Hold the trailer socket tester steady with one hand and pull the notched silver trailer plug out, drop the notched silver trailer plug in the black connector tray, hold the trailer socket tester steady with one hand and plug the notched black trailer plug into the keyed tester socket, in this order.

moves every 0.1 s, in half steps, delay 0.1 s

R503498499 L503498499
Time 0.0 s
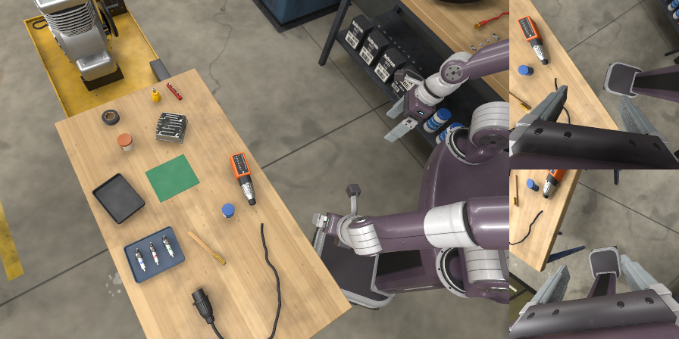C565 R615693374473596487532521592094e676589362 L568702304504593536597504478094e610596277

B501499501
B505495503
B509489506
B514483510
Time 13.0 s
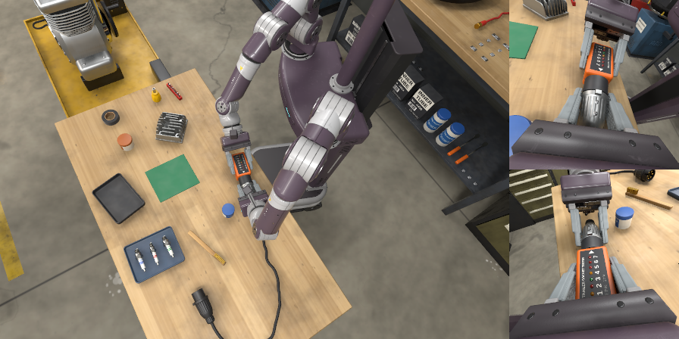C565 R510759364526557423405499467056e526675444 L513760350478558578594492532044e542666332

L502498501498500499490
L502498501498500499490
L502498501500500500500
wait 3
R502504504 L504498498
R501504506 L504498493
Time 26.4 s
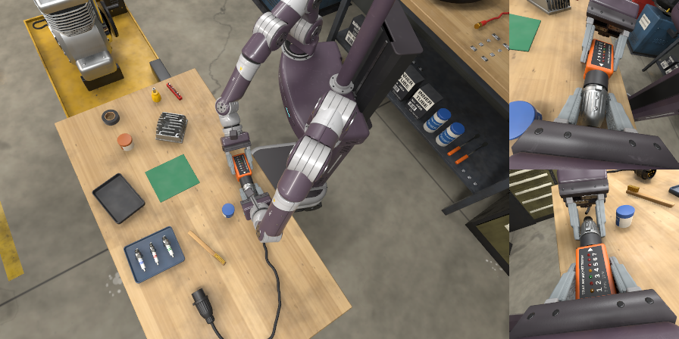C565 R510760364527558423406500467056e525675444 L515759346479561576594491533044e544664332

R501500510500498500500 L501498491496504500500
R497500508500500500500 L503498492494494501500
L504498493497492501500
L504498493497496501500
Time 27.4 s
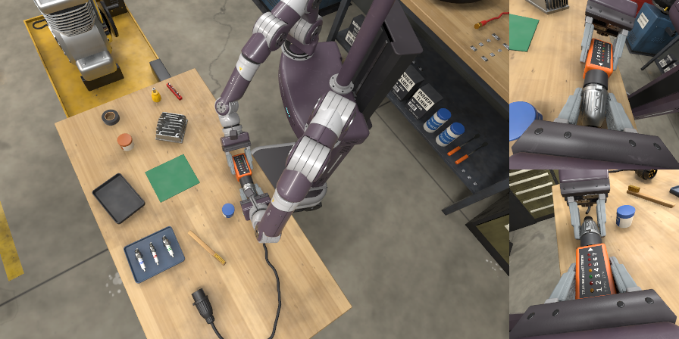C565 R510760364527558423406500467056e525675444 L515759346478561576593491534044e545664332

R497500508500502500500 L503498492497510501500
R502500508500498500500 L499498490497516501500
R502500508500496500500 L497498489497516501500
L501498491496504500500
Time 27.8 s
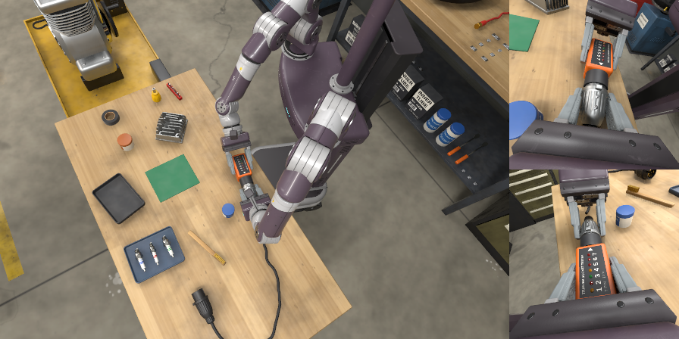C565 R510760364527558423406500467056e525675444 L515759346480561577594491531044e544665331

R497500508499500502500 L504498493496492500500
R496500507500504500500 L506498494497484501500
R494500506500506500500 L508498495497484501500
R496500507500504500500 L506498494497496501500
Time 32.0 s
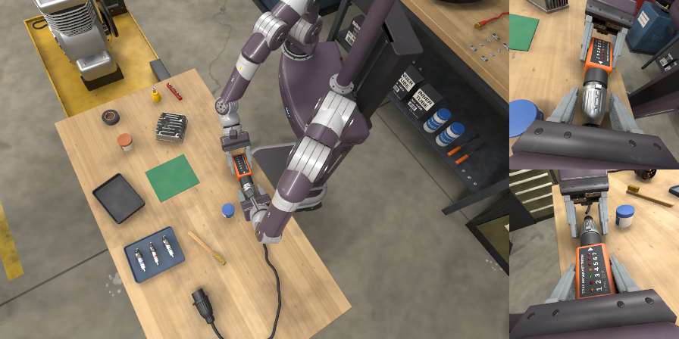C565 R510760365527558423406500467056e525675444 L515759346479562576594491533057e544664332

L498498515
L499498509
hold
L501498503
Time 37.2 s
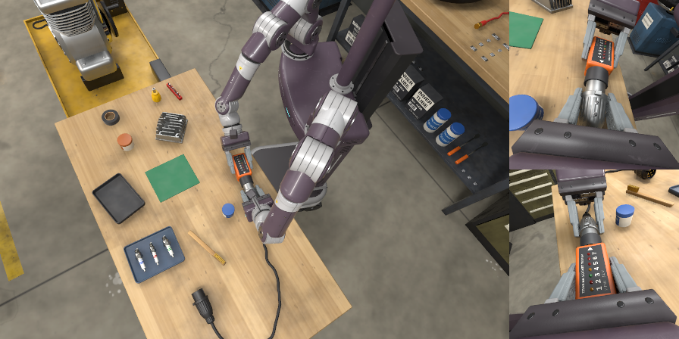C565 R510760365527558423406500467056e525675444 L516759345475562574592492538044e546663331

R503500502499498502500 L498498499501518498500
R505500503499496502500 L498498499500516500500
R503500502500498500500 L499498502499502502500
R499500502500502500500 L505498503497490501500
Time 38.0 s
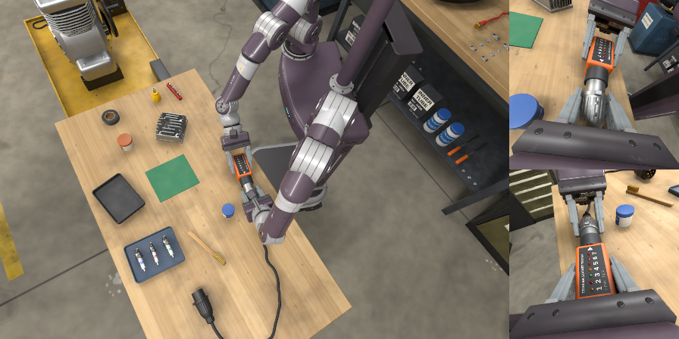C565 R510760365527558423405500467056e525675444 L516759344475562574592492537044e546664331

R503500502499496502500 L497498501501516498500
L498498499500516500500
L500498500499504502500
R502500501500502500500 L503498502499490502500
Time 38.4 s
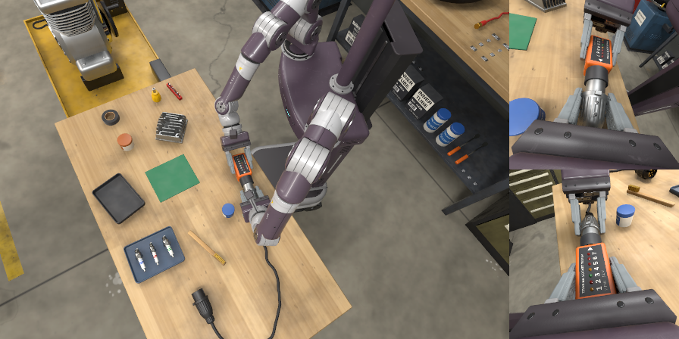C565 R510760365527558423406500466056e525675444 L515759344483562577595491528044e544665331

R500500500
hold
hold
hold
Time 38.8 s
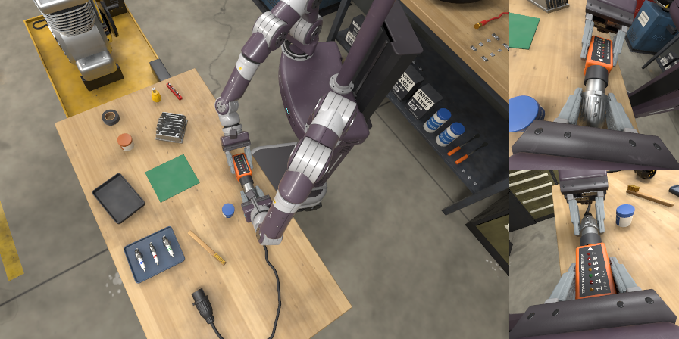C565 R510760365527558423406500467056e525675444 L516759344479562576594492533044e545664331

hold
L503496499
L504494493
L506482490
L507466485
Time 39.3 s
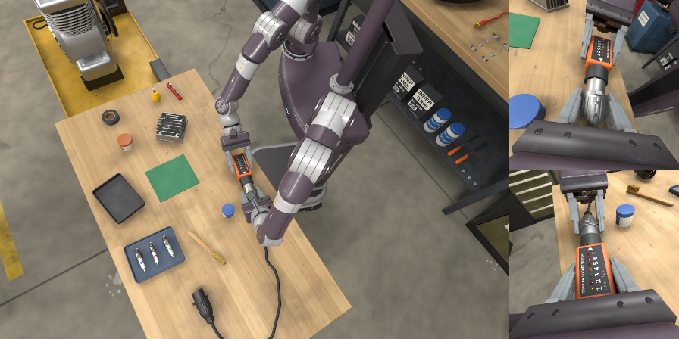C565 R510760365527558423406500467056e525675444 L516759343479562576594492533044e545664331

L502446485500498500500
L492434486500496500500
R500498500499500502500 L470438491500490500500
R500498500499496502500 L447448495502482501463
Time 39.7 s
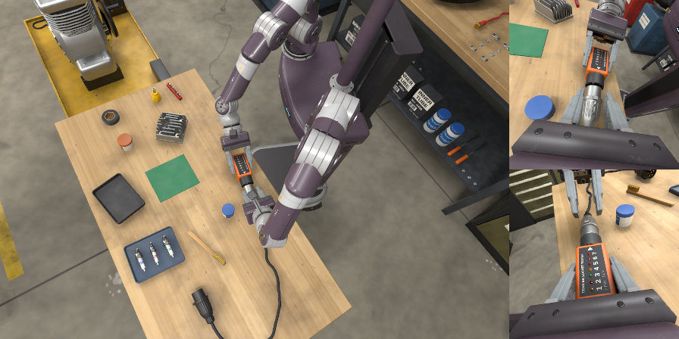C565 R510760365527558423406500467056e525675444 L515747340477563574593492535034e548658333

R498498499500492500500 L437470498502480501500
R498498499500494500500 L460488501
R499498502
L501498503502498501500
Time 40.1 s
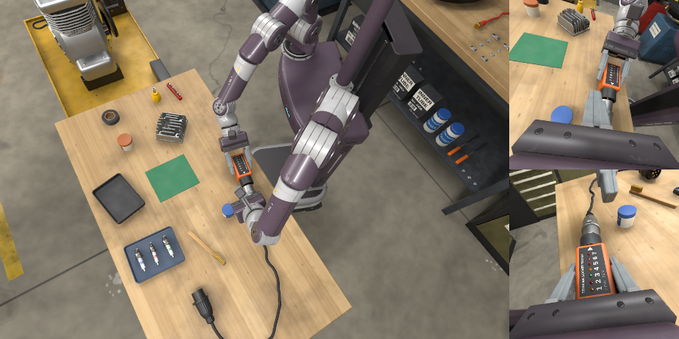C565 R509760365530558424407500463056e524676443 L505742339470562572589492544000e546654336

hold
L501498503500500500540
L505500503500502500540
L510502504500502500540
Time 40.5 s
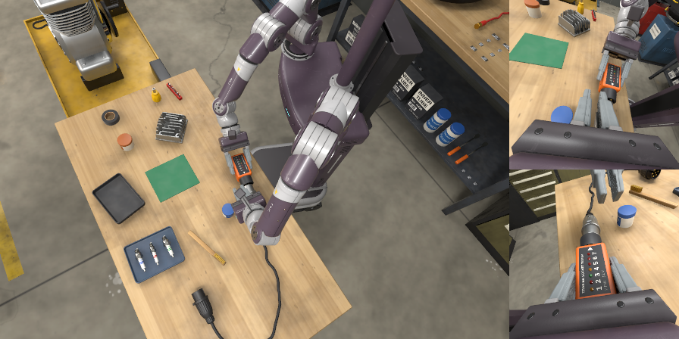C565 R509760365530558424407500464056e524676443 L505742339470562573589492544030e546655336

L517506503502502501522
L523510505502502504500
L531514507504504505500
L535518508505506503500
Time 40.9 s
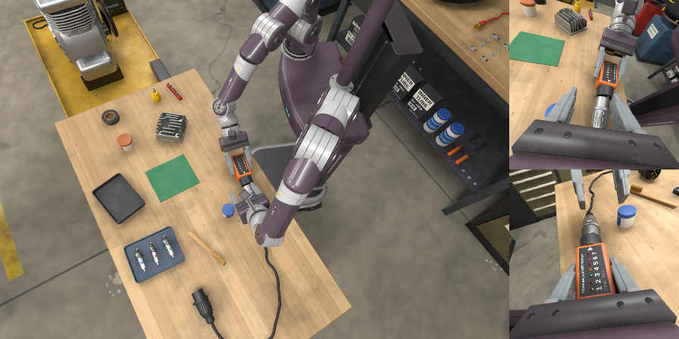C565 R509760365530558424407500464056e524676443 L509744340470560574590493543062e547656335

L535524505503506502500
L529532506503506502500
L520538506
L514542504
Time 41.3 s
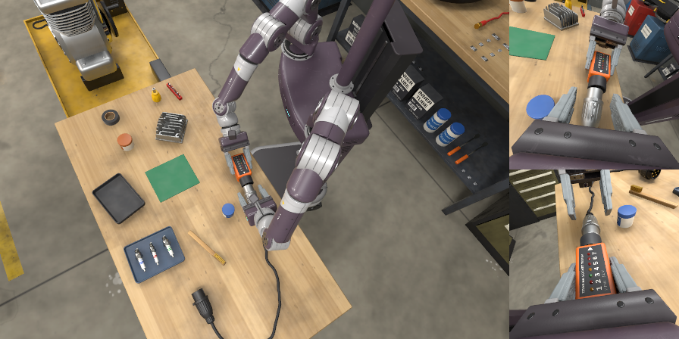C565 R509760365530558424407500464056e524676443 L515750340472557577592493539062e549660331

L507538504
L502532504
L501522503
L502514501
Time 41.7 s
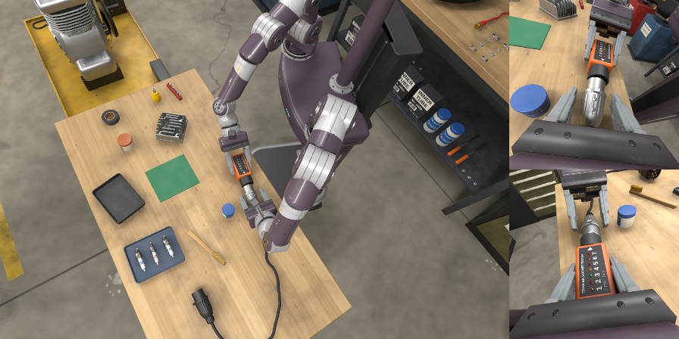C565 R509760365530558424407500463056e524676443 L516758341472557577592493539062e548666328

L502506501499500502500
hold
hold
L502498501500500500460
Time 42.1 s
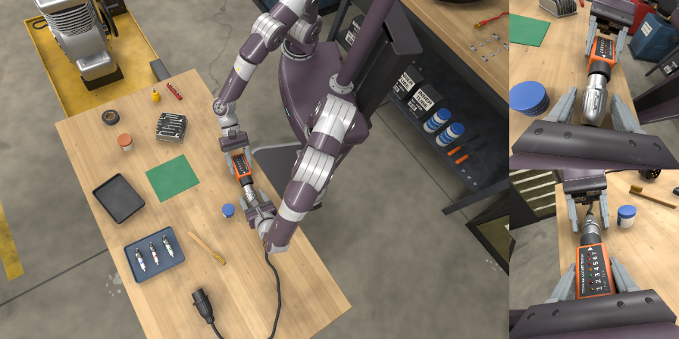C565 R509760365530558424407500464056e524676443 L516760340472557577592493539062e548668328

L502498501500500500460
L501498503500500500460
L501498503500500500490
L502498504500500500490
L503498502500500500490
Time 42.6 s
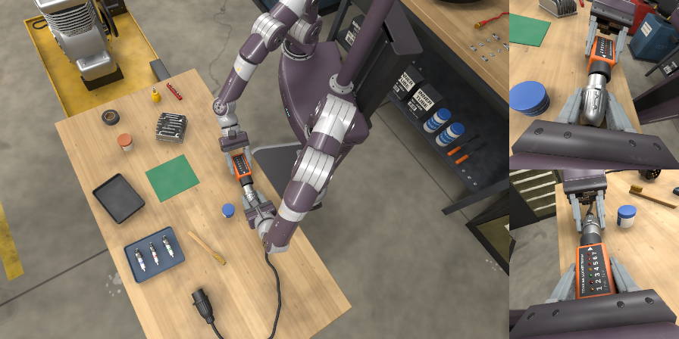C565 R509760365530558424407500463056e524676443 L516760340472557577592493539044e548668327

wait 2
L502494497
L504488493
L506478490
L508466491
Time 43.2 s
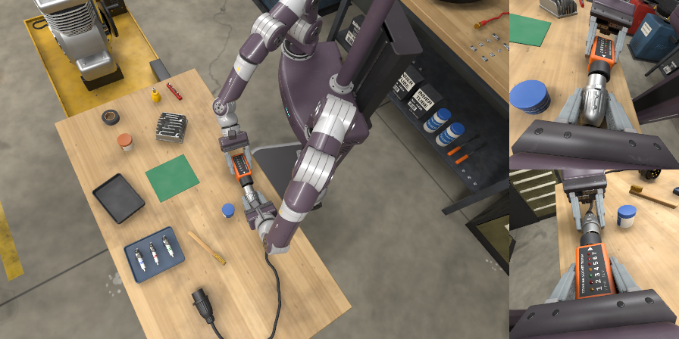C565 R509760365530558424407500463056e524676443 L517759339472557577592493539044e548668327

L508452491
L504444493
L502442497
L503450499
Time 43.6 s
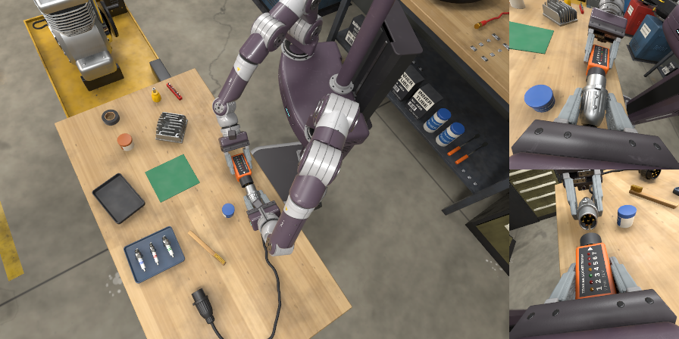C565 R509760365530558424407500464056e524676443 L518750337472557577592493539044e551662329

L502464501
L502478501
hold
hold
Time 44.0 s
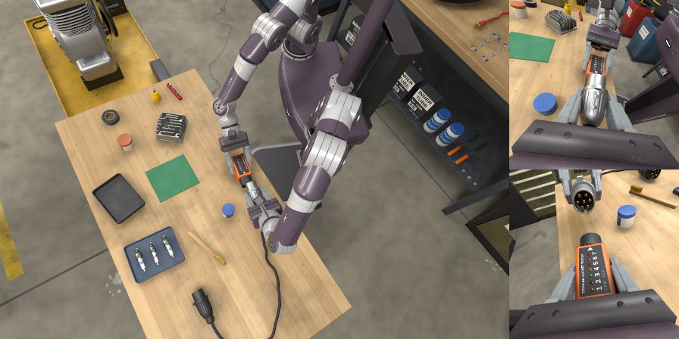C565 R509760365530558424407500464056e524676443 L518743337472557577592493539044e552657332

L499498502
L487498501500496500500
L472498504500492500500
L448500503498486499500
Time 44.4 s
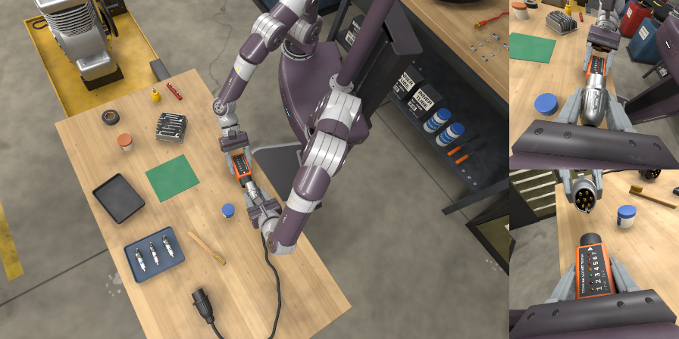C565 R509760365530558424407500464056e524676443 L517742337471557577592493539044e551657332

R501498503500496500500 L425500503498480499500
R500496500500492500500 L402500502499474502500
R498496499500486500500 L388500501499468502500
R498496499500478500500 L384500501497466501500
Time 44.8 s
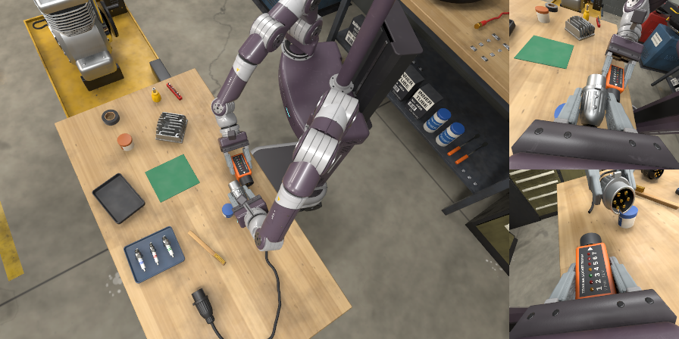C565 R509760364532558425408500461056e523676443 L501743337462557573586492551044e546658334

R498494499497472501500 L380500500497466501500
R497494498498468499500 L379500502499466502500
R495494497500464500500 L380500500500464500500
R494496499500464500500 L381498498498464499500
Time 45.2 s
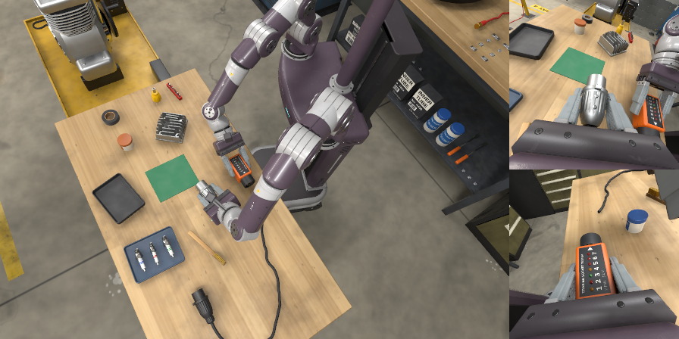C565 R508759364546558432417500444056e518679439 L476743337446558562572492569044e537660338

R496496500497464501500 L381498498497466501500
R496498500497464501500 L383498498497466501500
R496500500500464500500 L382500499499466502500
R496502500500468500500 L381498498499466502500
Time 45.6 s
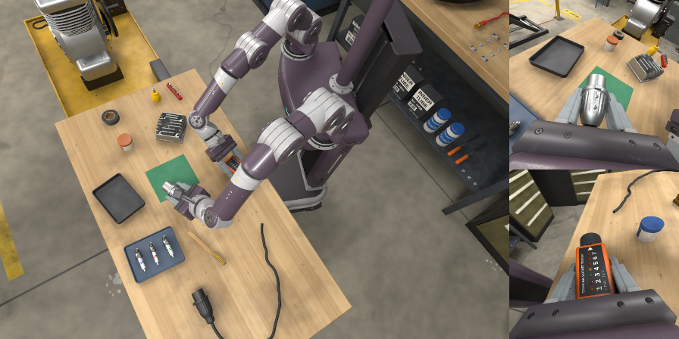C565 R507759363563558448436500423056e511687434 L450744337434558547553492585044e527663343

R496502500498470499500 L382500497497466501500
R497500501498476499500 L382498497497464501500
R499500502497484501500 L388498498497466501500
R501498503497490501500 L400496498497470501500
